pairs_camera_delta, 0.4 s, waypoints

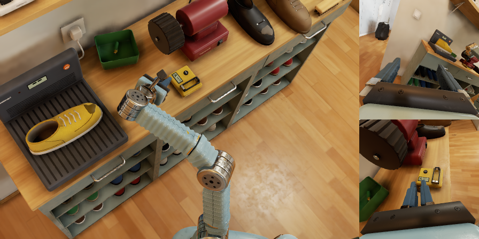R -49 -133 1372, 39 -41 82, 82 55 -12, 13. L -354 637 1047, -47 -79 39, 85 -52 -3, 94. Camera 2169, 9 -41 -91

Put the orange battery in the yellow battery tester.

R: position x=+63 y=-7 z=+11 rotation rx=+6.5 ry=+8.0 rz=+15.2 grip=-3 | L: position x=+0 y=+0 z=+0 rotation rx=+0.0 ry=-0.1 rz=+0.0
